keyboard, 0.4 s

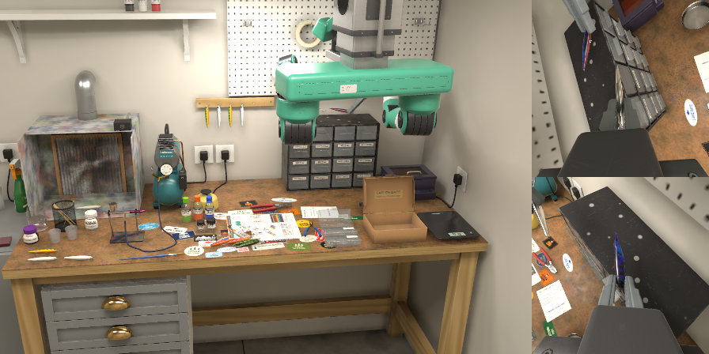R 364 621 2288, -52 78 36, 57 0 82, 13. L 185 595 2229, 40 81 43, -14 52 -84, 10. Base. Camera 985, 0 38 93, 100 -1 0

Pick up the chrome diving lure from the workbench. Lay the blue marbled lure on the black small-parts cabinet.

R> d14 f24 w30 e3 x13 L> x10
